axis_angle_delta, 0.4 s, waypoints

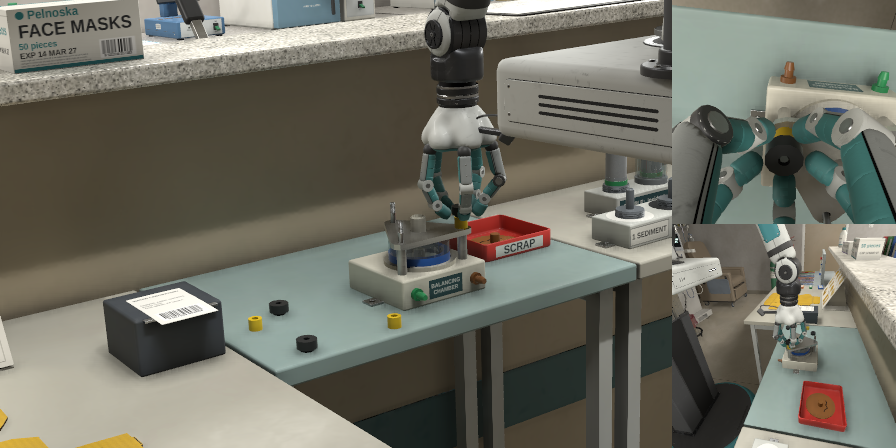R 521 -37 124, 0 0 -100, 76 65 0, 33, tips 0 -24 146, 23 -8 147, 15 20 147, -14 20 146, -23 -7 147. Base. Camera -678 972 532, 81 -53 -26, -56 -82 -6

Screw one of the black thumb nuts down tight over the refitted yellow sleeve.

position: 0.0 0.0 0.0; rotation: 0.00 0.00 1.00 49.0; gripper: 3.2; thumb: 0.0 -0.1 -0.1; index: 0.1 0.0 0.0; middle: 0.0 0.0 0.0; ring: 0.0 0.0 -0.1; little: 0.0 0.0 -0.1
base: 0.0 0.0 0.0
